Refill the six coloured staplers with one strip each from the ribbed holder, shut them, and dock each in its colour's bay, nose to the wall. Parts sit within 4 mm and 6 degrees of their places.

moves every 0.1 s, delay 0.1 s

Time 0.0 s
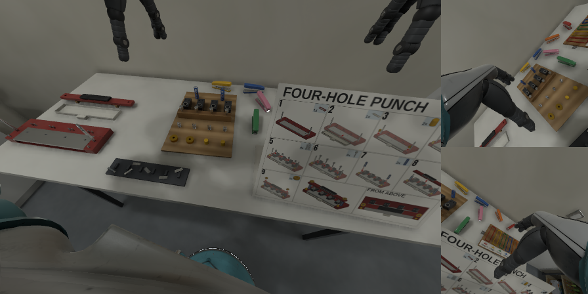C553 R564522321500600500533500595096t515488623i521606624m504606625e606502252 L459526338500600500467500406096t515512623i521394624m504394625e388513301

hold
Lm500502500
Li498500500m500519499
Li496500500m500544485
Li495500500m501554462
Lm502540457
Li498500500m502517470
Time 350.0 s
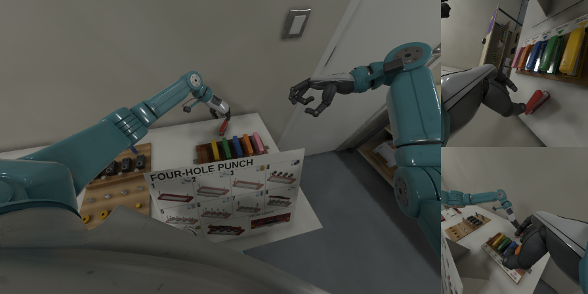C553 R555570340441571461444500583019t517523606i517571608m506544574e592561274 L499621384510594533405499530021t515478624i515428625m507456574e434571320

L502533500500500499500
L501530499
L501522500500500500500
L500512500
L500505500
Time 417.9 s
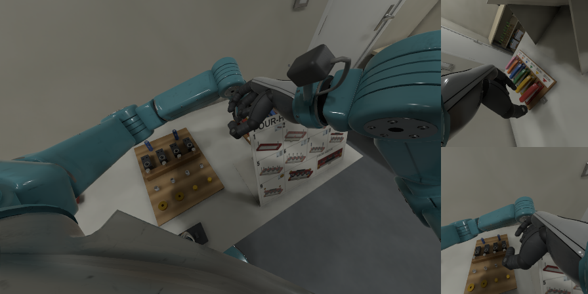C553 R501549307430571500500500600019t517523606i517571608m507543574e592561273 L518591361484594530413500452028t515483624i516424625m506456574e438568320

done
